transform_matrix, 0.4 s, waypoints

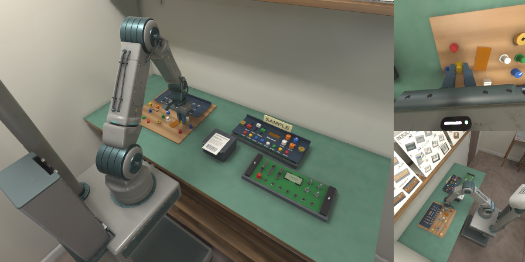R 492 130 59, 0 1 -100, 1 100 0, 15. Base. Camera -138 -483 820, 56 46 -69, 59 -81 -6
matrix: -1.000 0.015 -0.004 0.492 0.015 1.000 0.005 0.130 0.004 0.005 -1.000 0.059; gripper: 0.015
base: 0.000 0.000 0.000

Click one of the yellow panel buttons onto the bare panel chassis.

matrix: -1.000 0.015 -0.007 0.479 0.015 1.000 0.005 0.043 0.007 0.005 -1.000 0.099; gripper: 0.000
